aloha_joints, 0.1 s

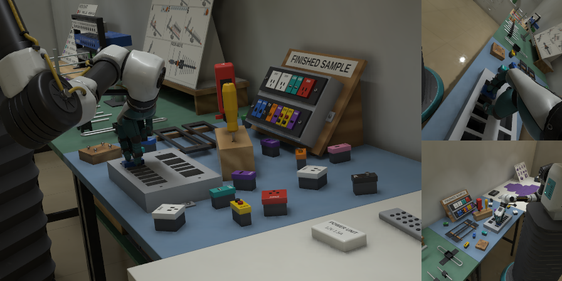R joints -21 30 124 51 -68 -37, 305 -233 63, 2 2 -100, 63 78 3, 29, tips 15 23 124, 23 67 124, 6 68 124, -10 40 66, -21 39 59. Torso joints 443. Base. Camera -865 -1102 455, 84 48 -25, 47 -87 -10
[-0.363, 0.516, 2.166, 0.882, -1.183, -0.651, 0.30, 0.015, 0.023, 0.124, 0.023, 0.067, 0.124, 0.006, 0.068, 0.124, -0.010, 0.040, 0.066, -0.021, 0.039, 0.059, 0.443, 0.000, 0.000, 0.000]

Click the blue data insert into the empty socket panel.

[-0.359, 0.492, 2.138, 0.859, -1.200, -0.674, 0.35, 0.014, 0.024, 0.124, 0.024, 0.072, 0.126, 0.007, 0.072, 0.126, -0.010, 0.040, 0.065, -0.021, 0.039, 0.059, 0.443, 0.000, 0.000, 0.000]
